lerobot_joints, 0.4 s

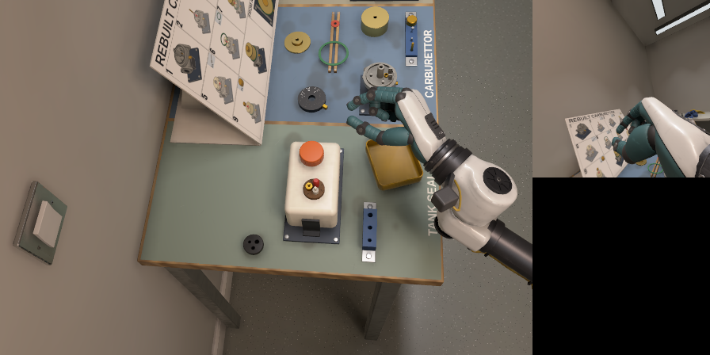R joints 23 56 87 -13 -14 108, 625 -544 1085, 93 16 -32, 35 -65 68, 1, tips 15 34 123, 16 56 123, 6 44 74, -10 40 66, -21 39 59. Torso joints 242. Base. Camera 433 -139 1815, 31 -30 -90, -84 -52 -12
{"j1.pos": 22.9, "j2.pos": 56.1, "j3.pos": 87.3, "j4.pos": -13.5, "j5.pos": -13.9, "j6.pos": 108.2, "grip.pos": 1, "thumb_x.pos": 15.4, "thumb_y.pos": 34.1, "thumb_z.pos": 122.8, "index_x.pos": 16.3, "index_y.pos": 56.4, "index_z.pos": 123.5, "middle_x.pos": 6.2, "middle_y.pos": 43.6, "middle_z.pos": 73.5, "ring_x.pos": -9.7, "ring_y.pos": 39.9, "ring_z.pos": 65.5, "little_x.pos": -21.3, "little_y.pos": 39.4, "little_z.pos": 59.2, "t1.pos": 242.1, "forward.pos": 0.0, "left.pos": 0.0, "turn_left.pos": 0.0}

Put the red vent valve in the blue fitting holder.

{"j1.pos": 36.8, "j2.pos": 38.7, "j3.pos": 85.5, "j4.pos": -22.9, "j5.pos": -36.3, "j6.pos": 95.9, "grip.pos": 9, "thumb_x.pos": 14.8, "thumb_y.pos": 29.9, "thumb_z.pos": 124.5, "index_x.pos": 14.9, "index_y.pos": 63.6, "index_z.pos": 125.1, "middle_x.pos": 6.2, "middle_y.pos": 43.6, "middle_z.pos": 74.4, "ring_x.pos": -9.8, "ring_y.pos": 40.0, "ring_z.pos": 65.6, "little_x.pos": -21.3, "little_y.pos": 38.9, "little_z.pos": 59.9, "t1.pos": 242.1, "forward.pos": -0.1, "left.pos": -0.3, "turn_left.pos": 0.0}
